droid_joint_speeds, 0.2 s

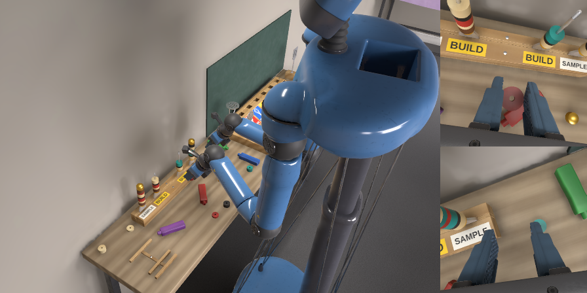R joints 2 -10 112 -10 -73 -161, 481 -266 124, 48 -18 -86, -36 -93 -1, 41. L joints -34 -3 112 -8 -74 -158, 471 -15 163, 54 -20 -82, -23 -97 8, 27. Torso joints 782. Base. Camera -54 1046 1296, 27 -72 -64, -93 -38 3

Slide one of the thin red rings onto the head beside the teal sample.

[0.37, 0.04, -0.30, 0.03, 0.26, -0.06, 0.56, -0.05, 0.57, -0.32, 0.10, -0.28, -0.07, 1.00, 0.000, 0.000, 0.000, 0.00]
